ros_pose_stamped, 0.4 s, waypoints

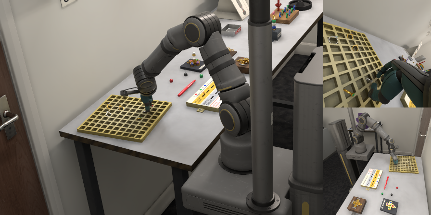R 498 -175 877, 0 0 -100, 48 -88 0, 8, tips 14 25 91, 15 54 91, 6 37 62. Base. Camera -466 1201 1844, 48 -72 -50, -86 -49 -11
pose: {position: {x: 0.4982, y: -0.1749, z: 0.8773}, orientation: {x: -0.969, y: -0.247, z: 0.000, w: 0.000}}
gripper: {position: 0.0085}
thumb: {thumb_x: 0.0143, thumb_y: 0.0245, thumb_z: 0.0908}
index: {index_x: 0.0146, index_y: 0.0544, index_z: 0.0913}
middle: {middle_x: 0.0057, middle_y: 0.0368, middle_z: 0.0618}
base: {forward: 0.0000, left: 0.0000, turn_left: 0.000}

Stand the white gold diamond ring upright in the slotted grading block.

pose: {position: {x: 0.5023, y: -0.1727, z: 0.8640}, orientation: {x: -0.969, y: -0.246, z: 0.002, w: 0.002}}
gripper: {position: 0.0084}
thumb: {thumb_x: 0.0144, thumb_y: 0.0249, thumb_z: 0.0909}
index: {index_x: 0.0143, index_y: 0.0543, index_z: 0.0915}
middle: {middle_x: 0.0057, middle_y: 0.0368, middle_z: 0.0614}
base: {forward: 0.0001, left: -0.0005, turn_left: 0.001}
